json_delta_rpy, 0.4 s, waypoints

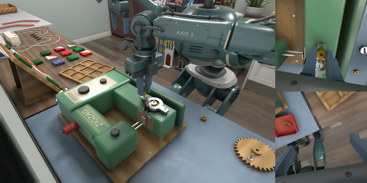R 347 -230 236, 0 0 -100, 0 -100 0, 110. L 465 158 144, 0 0 -100, -100 -6 0, 17. Base. Camera 723 543 471, -42 -69 -58, -85 53 -1

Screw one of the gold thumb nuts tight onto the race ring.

{"right": {"position": {"x": 0.1, "y": 0.0, "z": 0.0}}, "left": {"position": {"x": 0.0, "y": -0.2, "z": -13.0}, "rotation": {"roll": -0.1, "pitch": 0.0, "yaw": 0.0}, "grip": 0.00}, "base": {"forward": -0.1, "left": 0.0, "turn_left": 0.0}}
